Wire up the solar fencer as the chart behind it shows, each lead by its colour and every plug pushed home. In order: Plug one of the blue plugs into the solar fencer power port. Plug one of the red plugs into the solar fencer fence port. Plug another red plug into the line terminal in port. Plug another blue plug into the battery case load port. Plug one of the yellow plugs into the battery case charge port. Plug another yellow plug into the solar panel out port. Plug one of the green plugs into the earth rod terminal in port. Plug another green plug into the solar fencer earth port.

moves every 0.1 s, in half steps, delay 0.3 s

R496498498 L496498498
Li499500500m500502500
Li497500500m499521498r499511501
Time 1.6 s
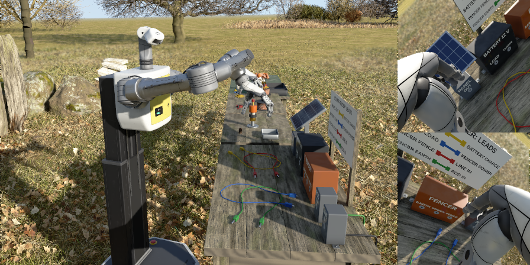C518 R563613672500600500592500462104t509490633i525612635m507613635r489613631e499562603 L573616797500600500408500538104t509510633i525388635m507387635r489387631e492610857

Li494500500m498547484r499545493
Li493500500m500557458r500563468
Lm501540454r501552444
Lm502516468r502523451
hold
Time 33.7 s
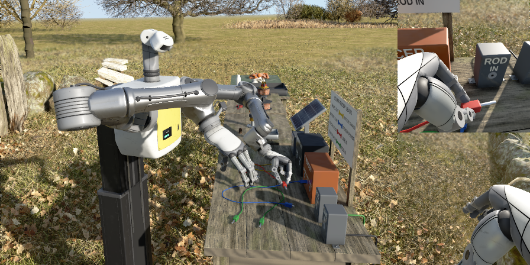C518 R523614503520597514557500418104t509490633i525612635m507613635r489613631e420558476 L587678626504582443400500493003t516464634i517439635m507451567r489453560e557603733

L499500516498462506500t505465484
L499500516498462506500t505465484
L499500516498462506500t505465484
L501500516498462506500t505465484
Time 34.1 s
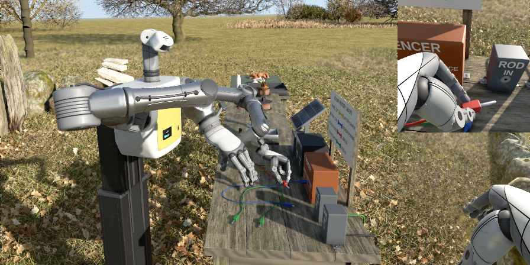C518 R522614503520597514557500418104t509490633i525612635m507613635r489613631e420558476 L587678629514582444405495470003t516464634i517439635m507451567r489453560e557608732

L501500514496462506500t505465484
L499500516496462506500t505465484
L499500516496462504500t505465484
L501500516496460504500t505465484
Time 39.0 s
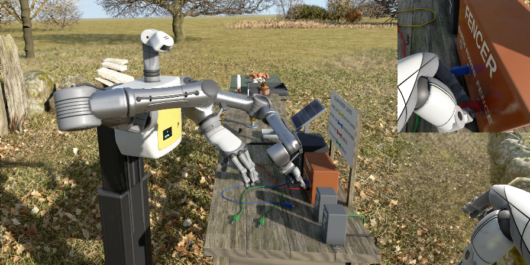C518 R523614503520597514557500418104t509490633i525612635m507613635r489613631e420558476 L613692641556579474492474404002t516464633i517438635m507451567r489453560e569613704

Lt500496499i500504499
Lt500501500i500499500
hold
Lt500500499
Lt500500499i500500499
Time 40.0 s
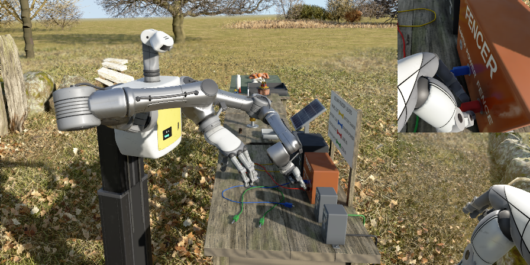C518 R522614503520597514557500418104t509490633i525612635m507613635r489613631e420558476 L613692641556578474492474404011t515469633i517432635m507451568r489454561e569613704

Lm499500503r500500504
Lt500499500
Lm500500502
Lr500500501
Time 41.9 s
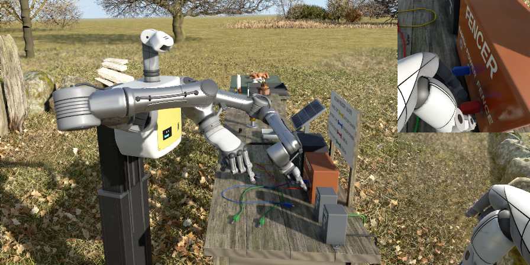C518 R523614503520597514557500418070t509491633i516607636m507547581r490543572e420558476 L613691641556578474492474404017t515473634i516426635m507453580r489456571e569613705

Rt501510500i500491500 L463438522502510502500
Rt501509500i500491500 L467432522504520504500
Rt501509500i500491500 L473430522507528508500
Rt501509500i500491500 L481434519509534507500
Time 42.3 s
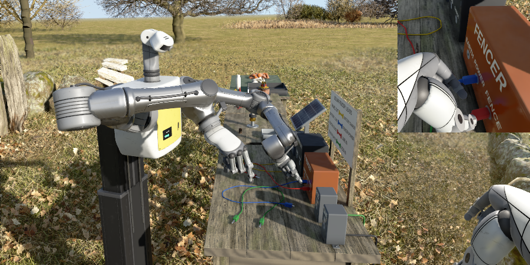C518 R522614503520597514557500418051t511505634i516597636m507547581r490543571e420558476 L606681645555579473489474404017t515473634i516426635m507453580r489456571e569606711

Rt501509500i500491500 L485440517510536507500
Rt501509500i500491500 L487440515510536507500
Rt501508500i500490500 L485440515509534507500
Rt501507500 L485440515510534505500
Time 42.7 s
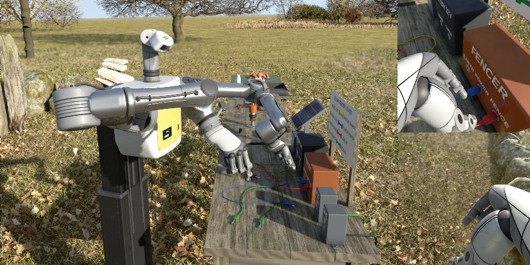C518 R522614503520597514557500418035t513516634i516586636m507547581r490543571e420558476 L601667648544583466468479408017t515473634i516426635m507453580r489456571e566594721

Rt500501500i500495499 L485440515510536503500
Rt501510497i502484496m500500498r500501499 L485440515510536503500
Rt500501500i500498500m500501500r500501500 L485440515510534503500
Rt500502500r500500501 L485438515510534503500
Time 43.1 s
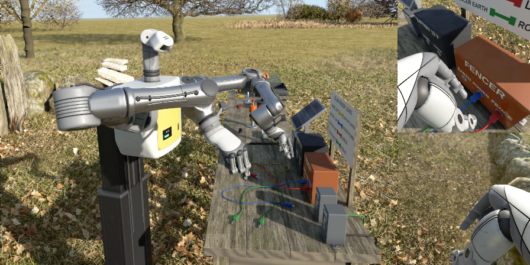C518 R522614503520597514557500418022t514524634i516576636m507547580r490543571e420558476 L598655651531588463446484418017t515473634i516426635m507453580r489456571e561582729

Rt500508499i500495499m500500499r500500499 L483440515512536503500
Rt500501500i499502500m500499500r500499500 L483438515512536501500
L483438515512536501500
Rm500500501r500500501 L483438513512536501500
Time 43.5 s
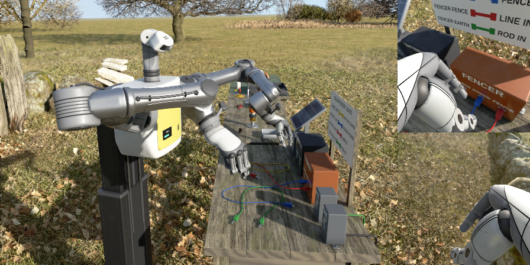C518 R523614503520597514557500418014t515529634i517571635m507547580r490544571e420558476 L594642654519591464426489433017t515473634i516426635m507453580r489456571e554571737

Ri500502500 L485440513510534499500
L483440513510534497500
L483440513512534497500
L483442513510534497500
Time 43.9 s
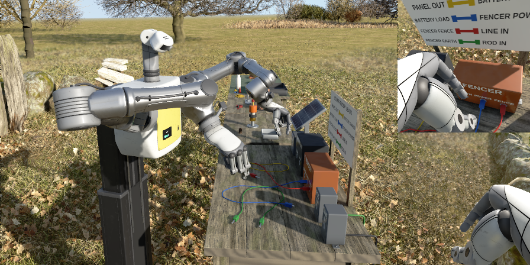C518 R522614503520597514557500418016t515528634i516573635m507547580r490543571e420558476 L590629657510594469411494454017t515473634i516426635m507453580r489456571e545563744

L485450511508530497500
L489462509506522498500
L492476505504512498500
L496490502502506500500
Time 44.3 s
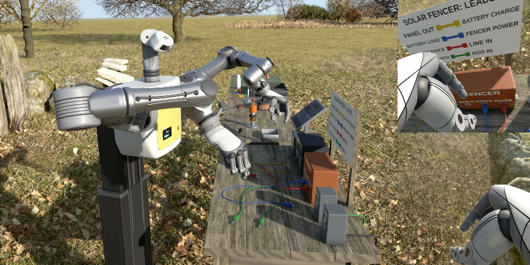C518 R522614503520597514557500418016t515528634i516573635m507547580r490543571e420558476 L587617660505596474403499477017t515473634i516426635m507453580r489456571e535558750

hold
hold
hold
hold
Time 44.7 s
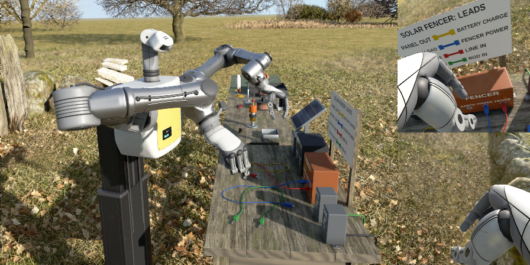C518 R523614503520597514557500418016t515528634i516573635m507547580r490543571e420558476 L586614660504597476401500483017t515473634i516426635m507453580r489456571e533557751

hold
L496498502
hold
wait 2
B499503500
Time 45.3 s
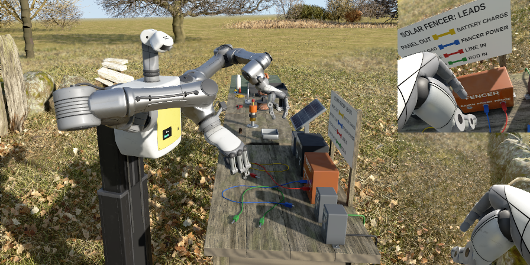C518 R523614503520597514557500418016t515528634i516573635m507547580r490543571e420558476 L586614661504597476402500483017t515473634i516426635m507453580r489456571e533557752

B497510500
B495520500
B493529500
B490537501
B488544501
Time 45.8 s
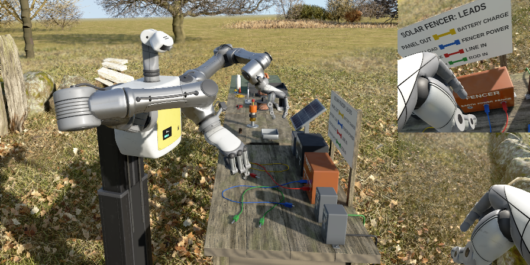C518 R523614505520597515557500418016t515528634i516573635m507547580r490543571e421558481 L586614662504597476402500483017t515473634i516426635m507453580r489456571e533557756

B487551500
B485556500
B484561501
B483564501
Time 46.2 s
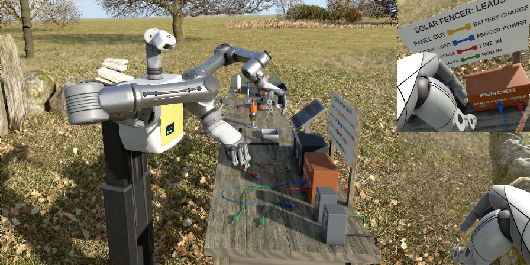C518 R525614523520597514557500418016t515528634i516573635m507547580r490543571e424558499 L589614681504597476402500482017t515473634i516426635m507453580r489456571e536557775

B482567501
B482568501
B482568501
B482567501
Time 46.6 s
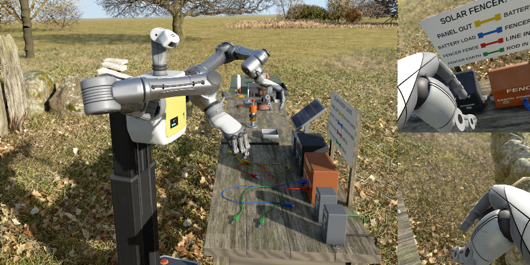C518 R529614550520597514557500418016t515528634i516573635m507547580r490543571e427558527 L592614708504597476402500482017t515473634i516426635m507453580r489456571e539557803

B483564501
B484560501
B485555500
B487550500
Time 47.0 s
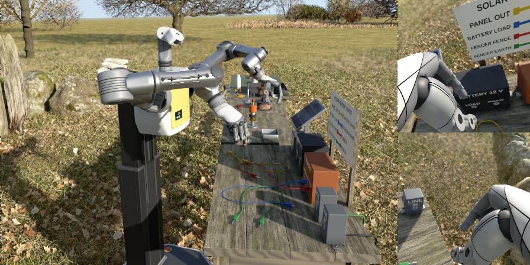C518 R533614581520597514558500418016t515528634i516573635m507547580r490543571e432558557 L596615739504597476402500482017t515473634i516426635m507453580r489456571e543557833

B489543500
B491535501
B493527501
B495519500
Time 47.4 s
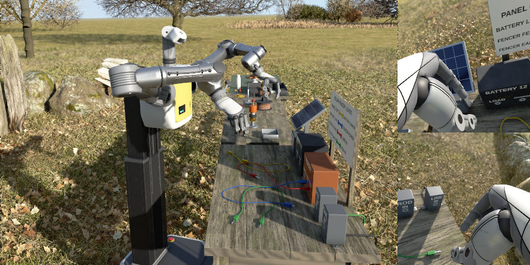C518 R536614605520597514558500418016t515528634i516573635m507547580r490543571e435558579 L599615763504597476402500482017t515473634i516426635m507453580r489456571e545557855

B497509500
hold
hold
hold
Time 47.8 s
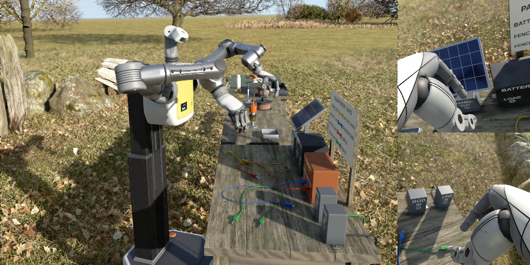C518 R538614616520597514558500418016t515528634i516573635m507547580r490543571e436558588 L600615774504597476402500482017t515473634i516426635m507453580r489456571e546557864

hold
hold
R501508522500508498500
R504522538502516496500
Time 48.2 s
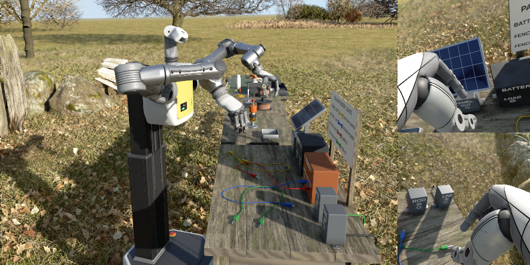C518 R538614615520597514558500418016t515528634i516573635m507547580r490543571e436558588 L600614773504597476402500482017t515473634i516426635m507453580r489456571e546557864

R508536556504524496500
R511546571504532494500
R513550581502536494500
R514552585502536494500
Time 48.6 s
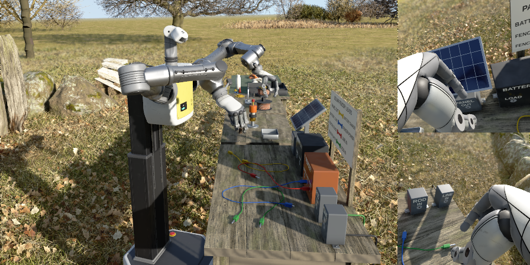C518 R539617621523596513551500414016t515528634i516573635m507547580r490543571e445560586 L600614774504597476402500482017t515473634i516426635m507453580r489456571e546557864

R514552589501536492500e678546529
R514552589501538492500e684526554
R512552589502538494500e679510577
R512554587500536494500e669504595
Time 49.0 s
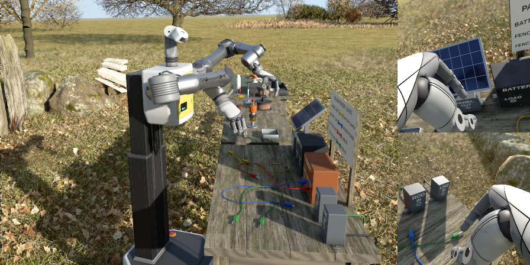C518 R542628637531595509527500404017t515528634i516574635m507547580r490543571e479571587 L600615773504597476402500482017t515473634i516426635m507453580r489456571e546557864

R514554585499536492500e651506608
R514552585499536492500e634508620
R512552585499538492500e619506629
R512552585499538492500e601504632
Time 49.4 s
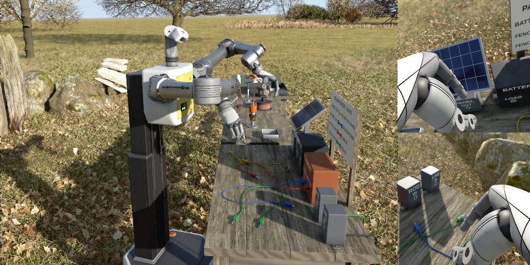C518 R546640656538592500501500400017t515528634i516574635m507547580r490543571e515572606 L600615774504597476402500482017t515473634i516426635m507453580r489456571e546557864

R514552585499536492500e583502635
R514552585500536494500e567500634
R513552583500536494500e553500633
R513552583497536492500e541500632
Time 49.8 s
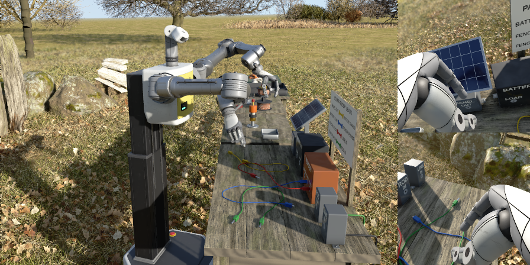C518 R549651674542590487473499404017t515528634i516574635m507547580r490543571e538574635 L600615774504597476402500482017t515473634i516426635m507453580r489456571e546556864

R513552583497536492500e528520626
R514552585498536494500e519534613
R516552585498536494500e511544606 Le502500500
R515554583497534492500e504572586 Le502506500
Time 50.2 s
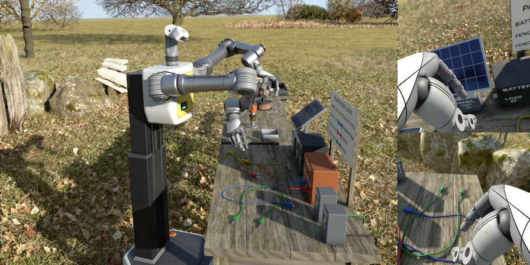C518 R553663692542587473448499415017t515528634i516574635m507547580r490543571e547575664 L600615774504597476402500482017t515473634i516426635m507453580r489456571e546557864

R513558581498532494500e494616559
R513558573498530494500e485626549
R509568550498522496500e479610543
R504572530500512496500e476594532
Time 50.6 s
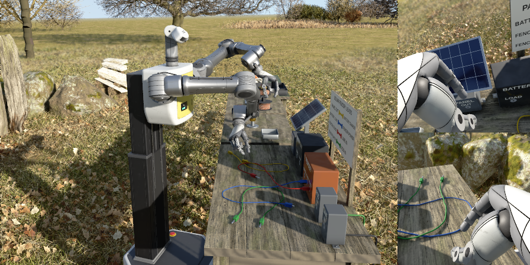C518 R557675710537583459427499432017t515528634i516574635m507547580r490543571e548591684 L600615774504597476402500482017t515473634i516426635m507453580r489456571e546557864

R499560512500504498500e479568517
R496542502e484548507
R498522498
hold
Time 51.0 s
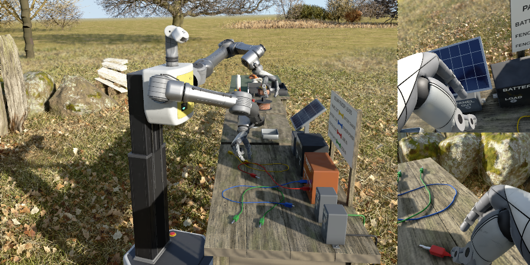C518 R559689720532582452417499444017t515528634i516574635m507547580r490543571e544612691 L600615774504597476402500482017t515473634i516426635m507453580r489456571e546557864

hold
hold
hold
R498498496
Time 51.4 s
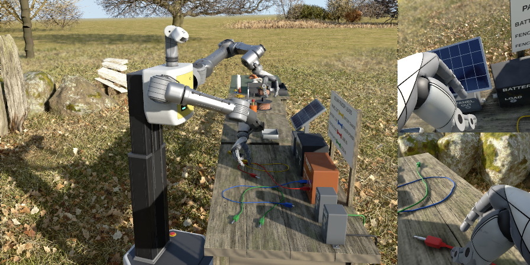C518 R559694720532582452417499444017t515528634i516574635m507547580r490543571e543615691 L600615774504597476402500482017t515473634i516426635m507453580r489456571e546557864

hold
R498498496
hold
hold
hold
